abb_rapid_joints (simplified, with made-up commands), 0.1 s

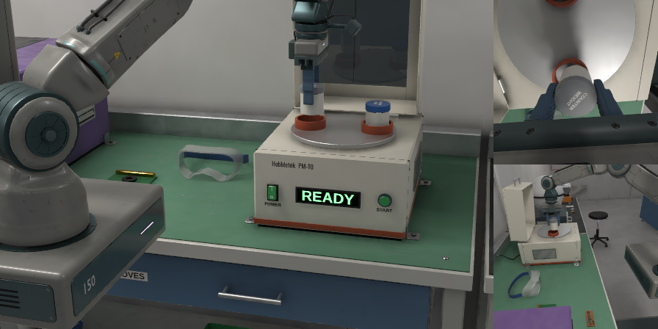R joints -57 52 16 57 -14 72 71, 344 601 1042, 1 0 -100, 0 -100 0, 49. Torso joints 582. Camera 671 -925 1441, -28 90 -33, 96 29 -2
MoveAbsJ [-57.3,51.9,16.0,57.4,-13.6,72.0,71.5], v10, fine, tool0;
g_MoveTo 48.9;
Set_torso [581.8];

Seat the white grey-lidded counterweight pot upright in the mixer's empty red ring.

MoveAbsJ [-58.0,52.9,15.9,56.3,-13.6,72.1,71.9], v50, fine, tool0;
g_MoveTo 45.0;
